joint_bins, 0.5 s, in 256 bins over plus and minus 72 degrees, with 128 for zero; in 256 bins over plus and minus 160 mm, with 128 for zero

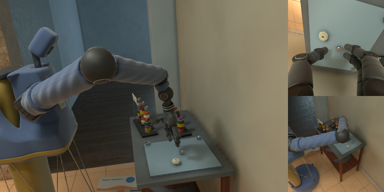R joints 122 42 -126 112 -65 10 57, 754 -265 118, 12 2 -99, -16 99 0, 47, tips 0 -36 177, 15 34 178, -15 34 178. Torso joints 613. Base. Camera 555 -1371 736, 5 95 -31, 99 -8 -9

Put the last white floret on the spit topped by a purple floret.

124 140 129 130 125 121 119 80 128 128 128 128 128 128 128 128 128 128 128 128 128
